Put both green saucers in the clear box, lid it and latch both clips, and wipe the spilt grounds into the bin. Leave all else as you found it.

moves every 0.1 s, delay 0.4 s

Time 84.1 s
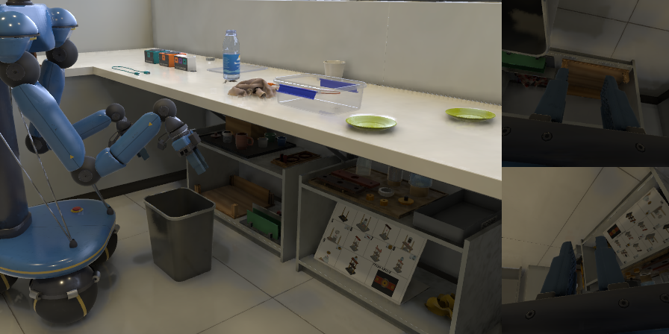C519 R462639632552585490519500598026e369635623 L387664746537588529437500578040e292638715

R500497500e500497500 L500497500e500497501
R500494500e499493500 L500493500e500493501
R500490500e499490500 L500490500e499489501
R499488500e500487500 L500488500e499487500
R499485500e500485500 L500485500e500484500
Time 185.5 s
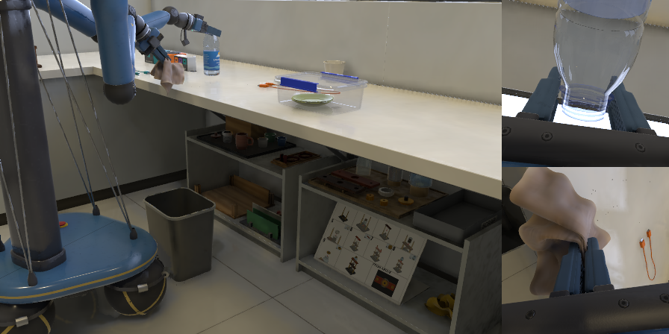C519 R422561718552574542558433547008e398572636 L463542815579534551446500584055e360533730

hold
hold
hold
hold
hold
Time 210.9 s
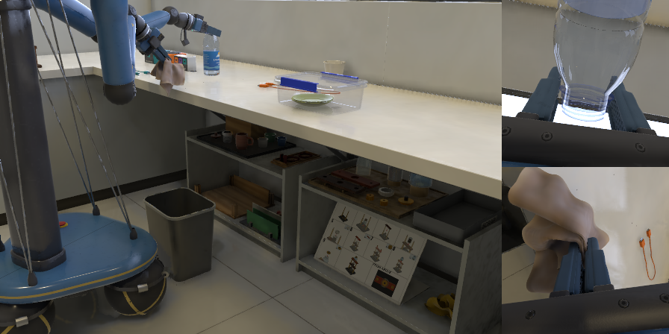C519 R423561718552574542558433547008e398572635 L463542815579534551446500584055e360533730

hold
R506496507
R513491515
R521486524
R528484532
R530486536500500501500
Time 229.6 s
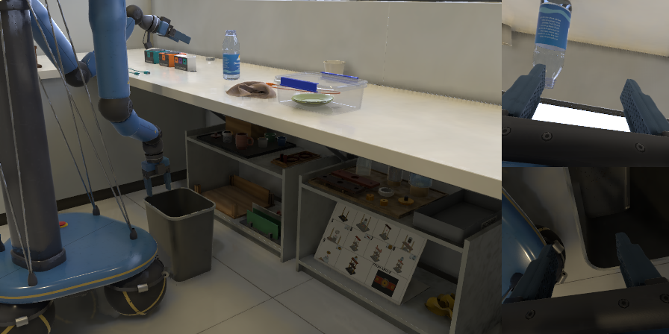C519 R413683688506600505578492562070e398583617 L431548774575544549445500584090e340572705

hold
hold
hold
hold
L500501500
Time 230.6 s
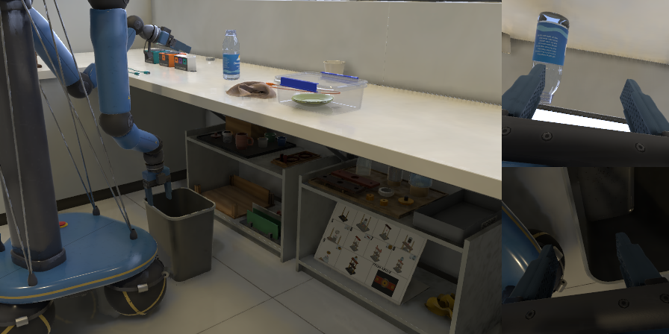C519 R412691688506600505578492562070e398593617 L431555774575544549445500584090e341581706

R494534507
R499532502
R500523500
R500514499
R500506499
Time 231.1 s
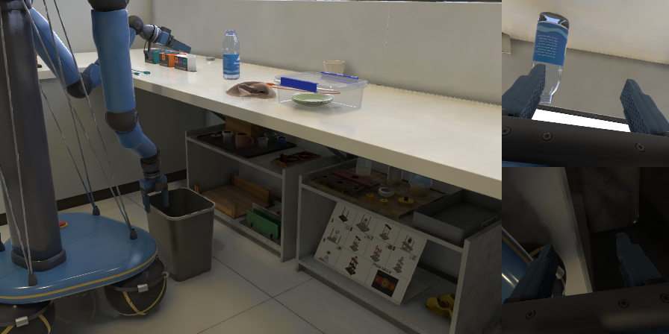C519 R408705694506600505578492562070e400592633 L431555774575544549445500584090e341581706

hold
R500500499
R500500499500500500460
R500500500500500500460
R500500500500500500460
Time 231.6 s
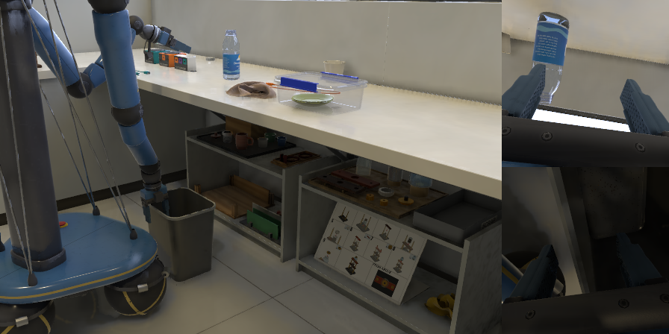C519 R408712694506600505578492562070e401590642 L431555774575544549445500584090e341581706

hold
hold
R500500500500500500460
R500500500500500500460
R500499500500500500469
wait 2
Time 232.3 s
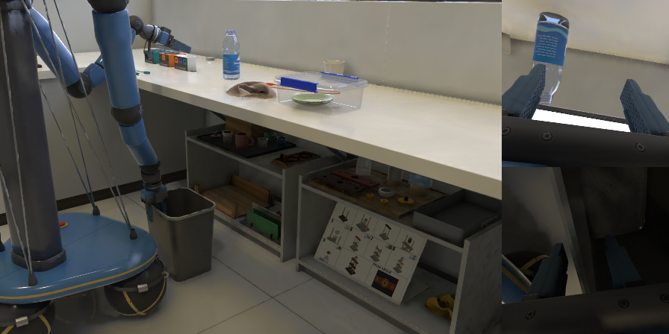C519 R408712694506600505578492562031e401590642 L431555774575544549445500584090e341581706

R500500500500500500500
hold
R500499500
R500495500
R502489500
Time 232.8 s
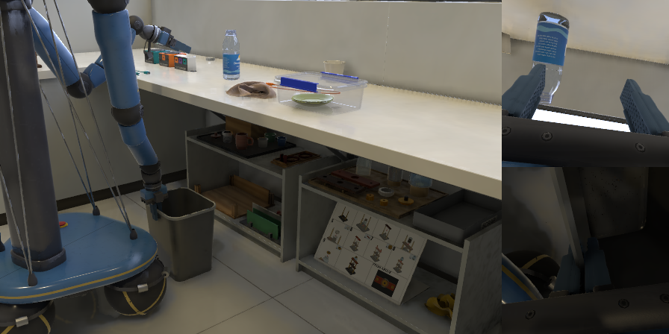C519 R408712694505600504578493562008e401590642 L431555774575544549445500584090e341581706

R507484499
R514483494
R525489486501501499500
R535496481501502499500
R540499479501502498500
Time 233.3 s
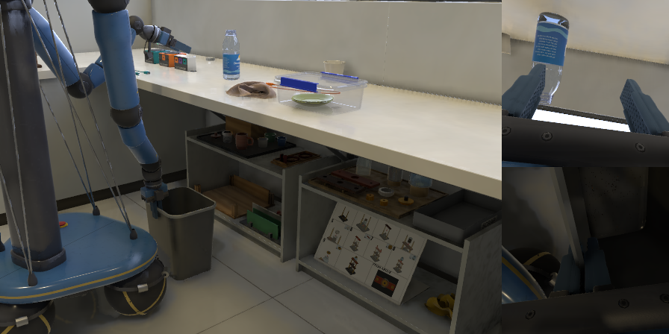C519 R410707693505600504578494563008e401592636 L431555774575544549445500584090e341581706

R540499479501502498500
R540499479
R540499479500502498500
R540499479
R540499479501501498500
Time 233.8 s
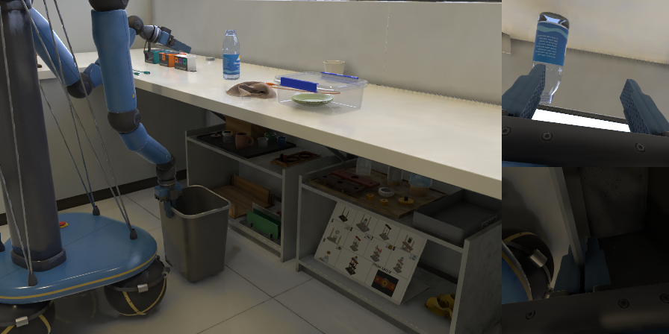C519 R430705682504600504580494560008e401592627 L431555774575544549445500584090e341581706

R541499479501502498500
R539499480
R533501483500501498500
R524505487500501498500
R514509494
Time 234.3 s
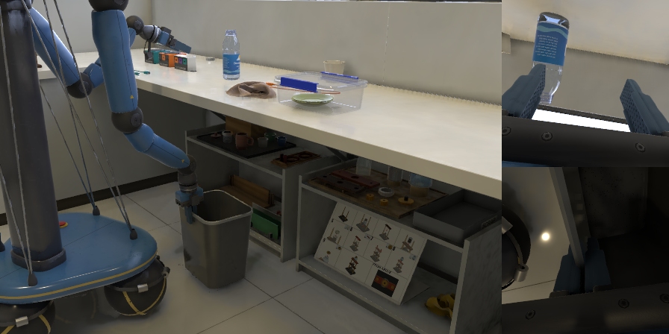C519 R449706671504600504581494558008e405592628 L431555774575544549445500584090e341581706

R505511499
R501509501
R500506501501500499540
R500503501501500499540
R500500500501500499540
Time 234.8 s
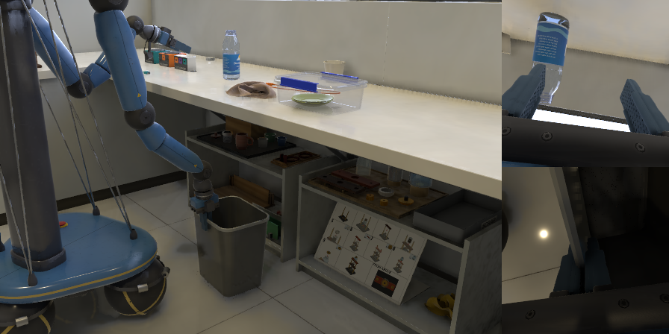C519 R460710665505600503582494557008e415591633 L431555774575544549445500584090e341581706

R500499500500500499540
R500500500500500500533
hold
hold
hold
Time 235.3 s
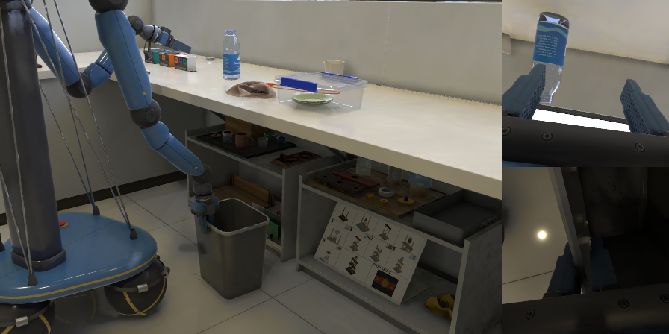C519 R460711665506600504582493557038e416590634 L431555774575544549445500584090e341581706

R499498500
R500493500
R500485500
R500475499
R498468498
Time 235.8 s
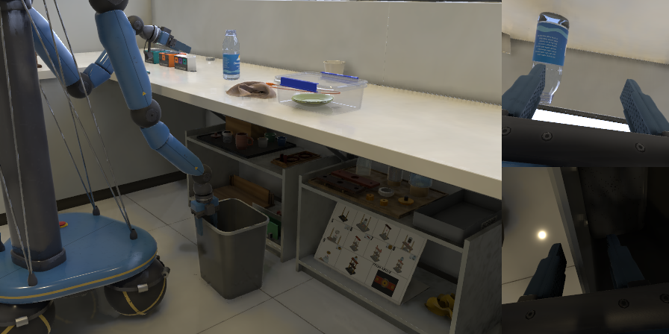C519 R460711665506600504582493557050e416590634 L431555774575544549445500584090e341581706

R492468495
R484472489500500500540
R474475482500500500540
R470478479500500500540
R475484483500500500540
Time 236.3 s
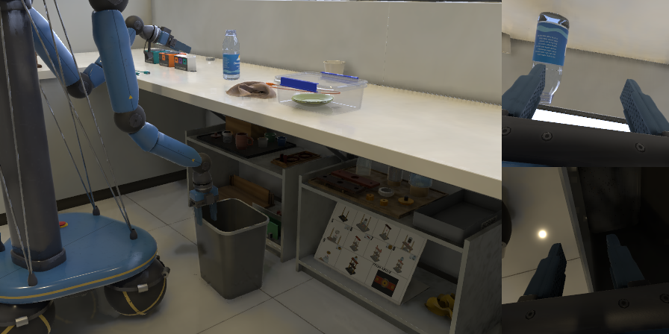C519 R458696664506600504582493557050e402593624 L431555774575544549445500584090e341581706

R484490490500500500540
R492496495500500500530
R498499498
hold
hold
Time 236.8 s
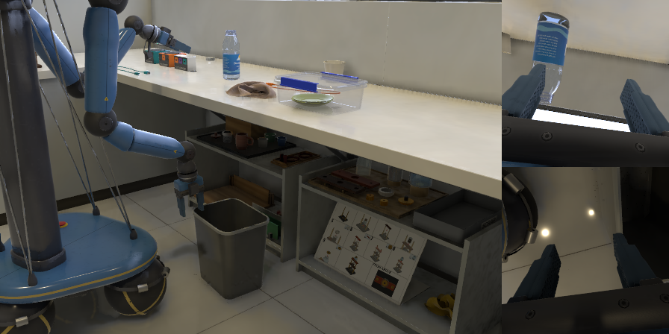C519 R446687656506600504582492557078e386591612 L431555774575544549445500584090e341581706

hold
hold
hold
hold
hold
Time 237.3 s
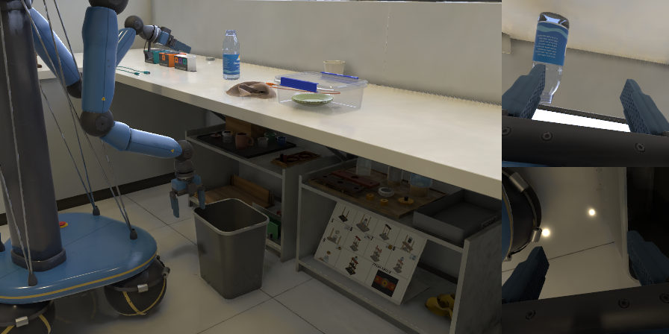C519 R446687655506600504582492557094e385591611 L431555774575544549445500584090e341581706

hold
hold
hold
hold
hold
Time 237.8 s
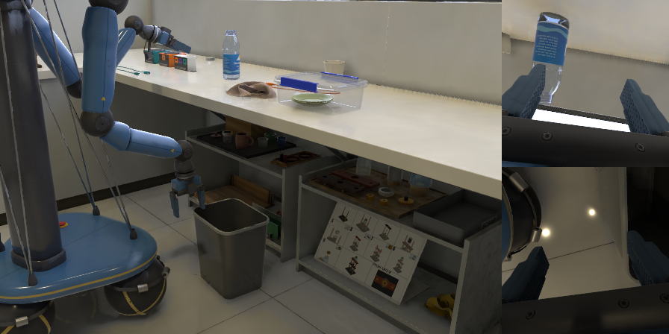C519 R446687655506600504582492557094e385591611 L431555774575544549445500584090e341581706

done
